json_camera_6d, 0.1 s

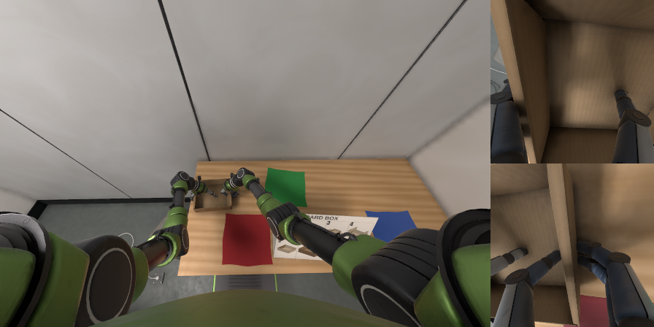R -92 193 1024, -11 57 82, 99 -1 14, 19, tips 0 -24 145, 12 13 146, -12 13 145. L -258 209 1025, 2 56 83, 100 -7 3, 126, tips 0 75 146, 12 -74 146, -12 -74 146. Base. Camera 979, 0 -56 -83
{"right": {"position": [-0.092, 0.193, 1.024], "rotation": [-0.086, -0.823, 0.562, 0.990, -0.010, 0.138], "gripper": 0.019, "thumb": [0.000, -0.024, 0.145], "index": [0.012, 0.013, 0.146], "middle": [-0.012, 0.013, 0.145]}, "left": {"position": [-0.258, 0.209, 1.025], "rotation": [-0.077, -0.823, 0.562, 0.997, -0.073, 0.030], "gripper": 0.126, "thumb": [0.000, 0.075, 0.146], "index": [0.012, -0.074, 0.146], "middle": [-0.012, -0.074, 0.146]}, "base": [0.000, 0.000, 0.000]}

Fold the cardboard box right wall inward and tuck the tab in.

{"right": {"position": [-0.092, 0.190, 1.023], "rotation": [-0.087, -0.825, 0.559, 0.983, 0.019, 0.180], "gripper": 0.004, "thumb": [0.000, -0.003, 0.137], "index": [0.012, -0.002, 0.140], "middle": [-0.012, -0.002, 0.139]}, "left": {"position": [-0.259, 0.216, 1.031], "rotation": [-0.076, -0.820, 0.567, 0.997, -0.071, 0.032], "gripper": 0.117, "thumb": [0.000, 0.067, 0.149], "index": [0.012, -0.069, 0.149], "middle": [-0.012, -0.071, 0.148]}, "base": [0.000, 0.000, 0.000]}
